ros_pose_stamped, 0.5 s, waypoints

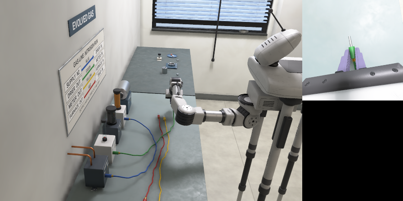R 638 -365 914, 2 -48 -88, -100 -4 0, 15. Base. Camera 688 1364 1812, 5 -89 -46, -100 -7 2
pose: {position: {x: 0.6379, y: -0.3652, z: 0.9143}, orientation: {x: 0.697, y: -0.673, z: 0.179, w: 0.171}}
gripper: {position: 0.0145}
base: {forward: 0.0000, left: 0.0000, turn_left: 0.000}

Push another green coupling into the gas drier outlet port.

pose: {position: {x: 0.7182, y: -0.2950, z: 0.9501}, orientation: {x: 0.866, y: -0.434, z: 0.223, w: 0.110}}
gripper: {position: 0.0003}
base: {forward: 0.0001, left: 0.0000, turn_left: 0.000}
